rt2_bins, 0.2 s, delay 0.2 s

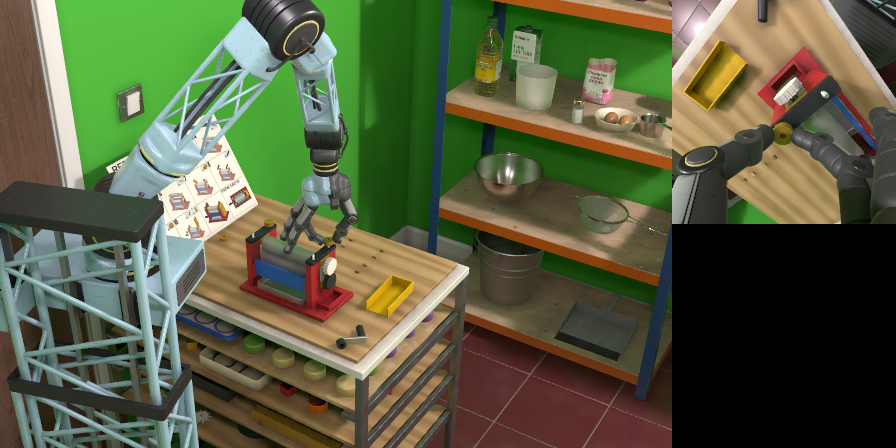R 489 -295 191, 0 -2 -100, -42 91 -2, 17, tips 0 -23 175, 30 100 175, 0 18 177, -30 101 174. Base. Camera -1330 -820 1347, 83 23 -51, 27 -96 0

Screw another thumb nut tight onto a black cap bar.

0 128 128 127 128 128 128 251 128 128 128 128 128 128 128 128 128 128 128 128 128 128 128
